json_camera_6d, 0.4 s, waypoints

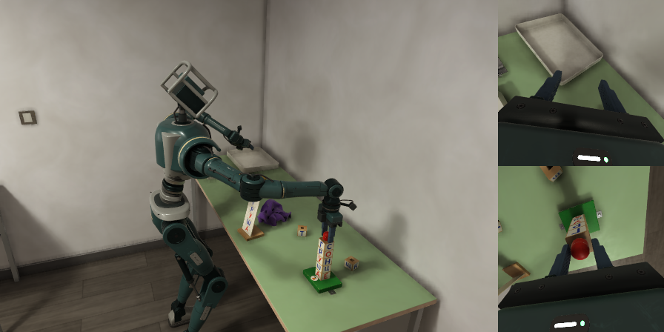R 308 275 1404, -2 92 38, 29 37 -88, 40. L -14 -121 2310, 36 25 90, 89 18 -41, 70. Base. Camera 1013, 2 -92 -39
{"right": {"position": [0.308, 0.275, 1.404], "rotation": [0.958, -0.094, 0.271, 0.286, 0.370, -0.884], "gripper": 0.040}, "left": {"position": [-0.014, -0.121, 2.310], "rotation": [0.266, -0.951, 0.155, 0.892, 0.182, -0.413], "gripper": 0.070}, "base": [0.000, 0.000, 0.000]}

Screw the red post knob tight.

{"right": {"position": [0.308, 0.274, 1.403], "rotation": [0.318, -0.360, 0.877, 0.948, 0.135, -0.288], "gripper": 0.040}, "left": {"position": [-0.015, -0.121, 2.310], "rotation": [0.266, -0.951, 0.155, 0.892, 0.182, -0.413], "gripper": 0.070}, "base": [0.000, 0.000, 0.000]}
